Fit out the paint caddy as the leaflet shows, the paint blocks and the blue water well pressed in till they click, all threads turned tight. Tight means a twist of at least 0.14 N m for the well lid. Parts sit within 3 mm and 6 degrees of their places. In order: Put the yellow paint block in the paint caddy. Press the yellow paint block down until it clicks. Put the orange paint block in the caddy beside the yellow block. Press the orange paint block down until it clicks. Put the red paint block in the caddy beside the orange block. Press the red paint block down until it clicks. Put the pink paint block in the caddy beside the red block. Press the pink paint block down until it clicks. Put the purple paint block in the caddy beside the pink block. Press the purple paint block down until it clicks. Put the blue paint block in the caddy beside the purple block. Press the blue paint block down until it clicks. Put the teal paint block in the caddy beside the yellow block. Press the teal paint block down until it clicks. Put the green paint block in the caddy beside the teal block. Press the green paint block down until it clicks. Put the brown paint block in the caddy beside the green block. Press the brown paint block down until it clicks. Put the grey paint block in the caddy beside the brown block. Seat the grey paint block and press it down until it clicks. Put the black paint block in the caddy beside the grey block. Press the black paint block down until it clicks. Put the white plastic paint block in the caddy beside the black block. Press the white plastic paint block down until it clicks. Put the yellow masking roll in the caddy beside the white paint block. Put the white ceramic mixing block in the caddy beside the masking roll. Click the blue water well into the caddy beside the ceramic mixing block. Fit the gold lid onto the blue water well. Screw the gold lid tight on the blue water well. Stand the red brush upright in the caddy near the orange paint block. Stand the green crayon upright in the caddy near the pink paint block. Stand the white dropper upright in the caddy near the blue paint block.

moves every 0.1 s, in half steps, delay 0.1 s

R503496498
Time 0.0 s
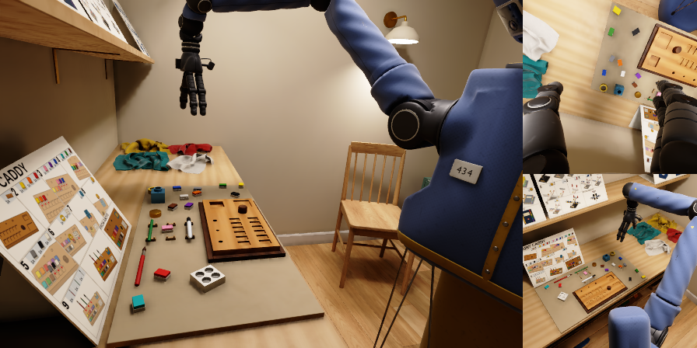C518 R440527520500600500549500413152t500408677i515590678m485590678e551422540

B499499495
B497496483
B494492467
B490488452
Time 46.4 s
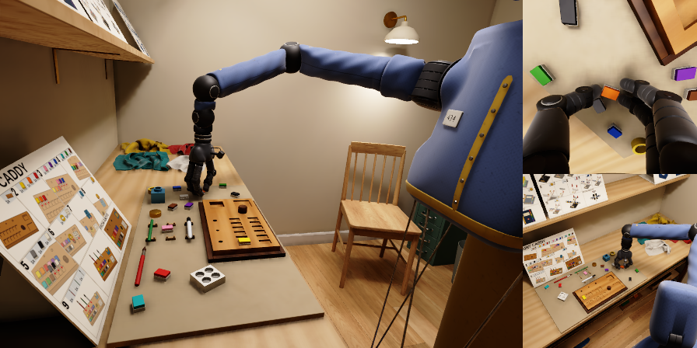C518 R453600513501600500457500410026t500475676i515524678m485524678e531474578

Ri500499500m500499500
Rt500503499i500498499m500497499
Rt500506498i500496499m500495498
Ri500497499
R502498499t500507498i500496499m500493498
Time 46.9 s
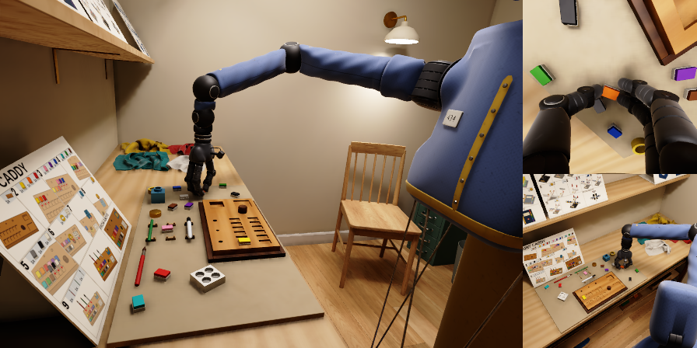C518 R453600513501600500457500410022t500477676i515521677m485523678e531474578

Ri500497499
hold
R503498498
Rt500505499
Rt500504499m500494499
R502496499i500500501
R502486499t500503499i500501501m500495499
R503468496500498500500e500484496
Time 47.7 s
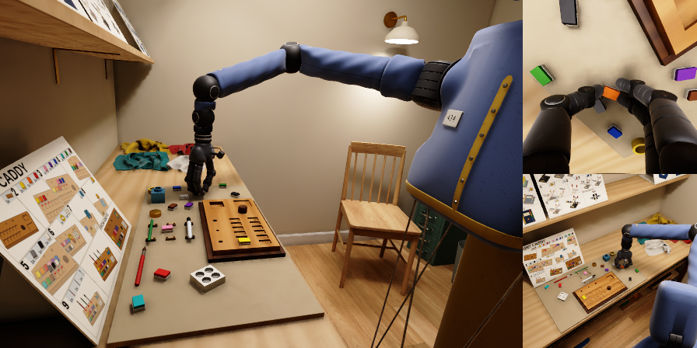C518 R453600513500600500457500410020t500478676i515518677m485523678e531474578

R509442483500488500500t500502499i500502500
R516426468500474500500t500501500m500496499
R526440449502458499500i500502500
R533464436502446499500e485472474
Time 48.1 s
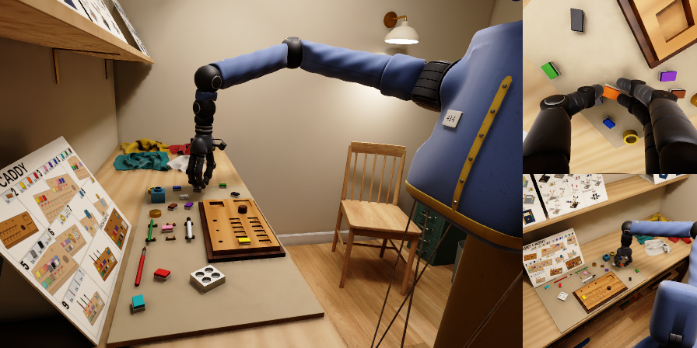C518 R455590510500600499466500406022t500477676i515520677m485524679e532468578

R536486429500440500500e480482468
R533492429500438500500t500503499m500496499e481484470
R534496430500438500500e480490468
R536496429500438500500i500499500e479490466
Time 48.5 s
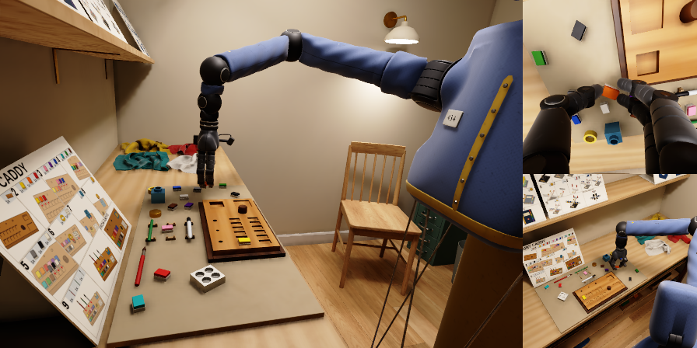C518 R462586496500600500508500400023t500477677i515521677m485523678e529462573

R538498428500438500500e478490464
R537496427499438498500e478490464
R537496427499438498500e478490460
R536496429500438500500e477486455
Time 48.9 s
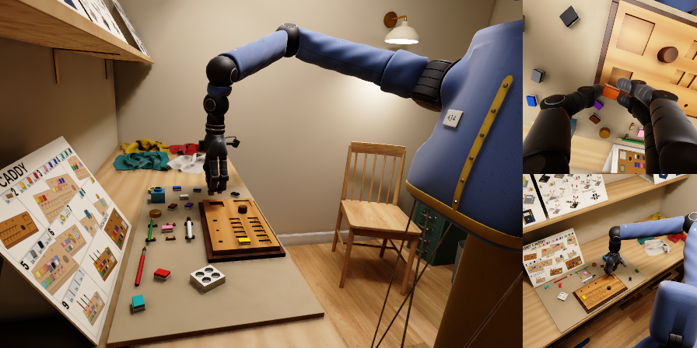C518 R469586481500600501551501414022t500477677i515520677m485523678e524459565

R536496429501438497500
R536496429502438495500t500502499i500501500
R534498430503440494500
R534498430503440494500e472484433
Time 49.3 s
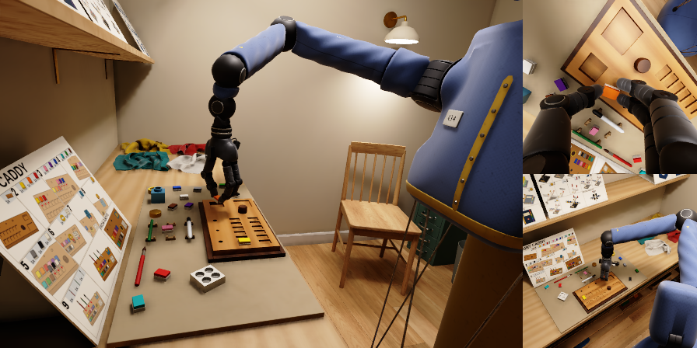C518 R476585466502600502584500446022t500477676i515520677m485523678e519455554

R536498429503440494500t500503499i500499500e472482426
R535496428503438494500t500504499m500495498e474484425
R536498429503438494500t500505499i500498500m500494498e476486420
R537498431505440493500
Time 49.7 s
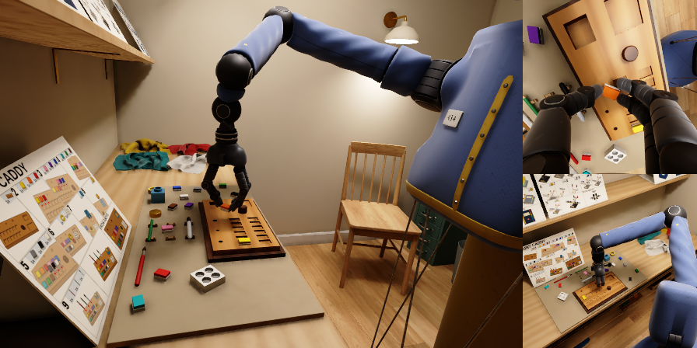C518 R483585452504600506599496488022t500477676i515520677m485523678e513451538

R536496429505438493500t500504499m500495499
R534498430503440494500t500503499i500501500m500496499
R534506433503444494500t500502499
R531514441503450494500t500501499i500502500m500497499e486496421
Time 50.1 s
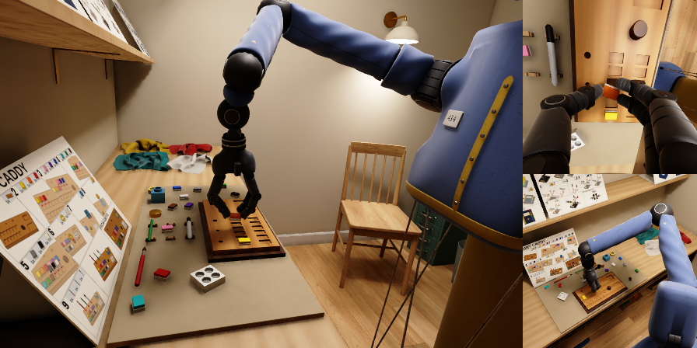C518 R490586437505599511594491533021t500477676i515519677m485523678e509447520

R521522460503466496500
R511524482500484500500m500496499
R504516495t500504499i500499500m500495499
R502504499t500506498i500497499m500494498
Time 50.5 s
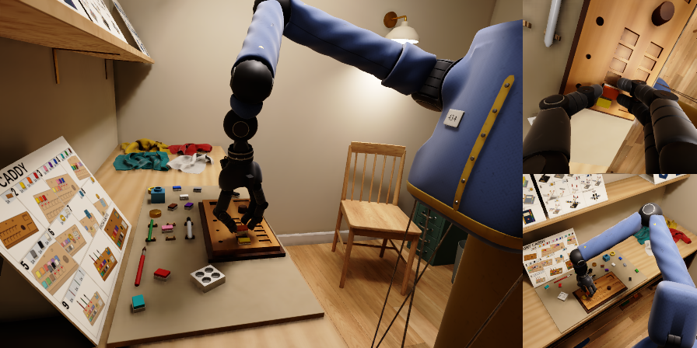C518 R495590429505599515582488556023t500477676i515521677m485523678e506448508

Rt500507498m500493498
Rt500506499
Rt500504499m500494498
R503502496i500501500m500495498
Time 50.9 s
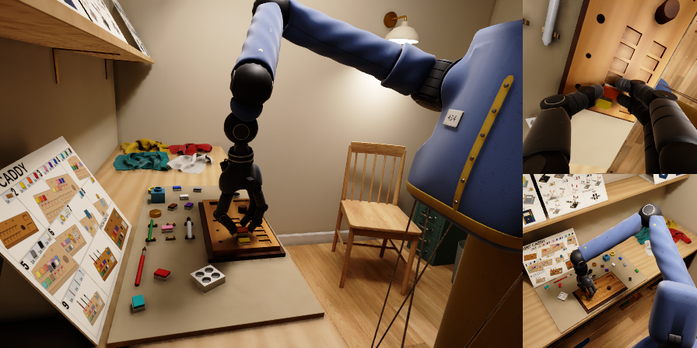C518 R495591429505599514582488556020t500478676i515518676m485523678e506448508

R503506494t500503499i500502501
R503508494t500502499m500496499
R502506495
R502502495
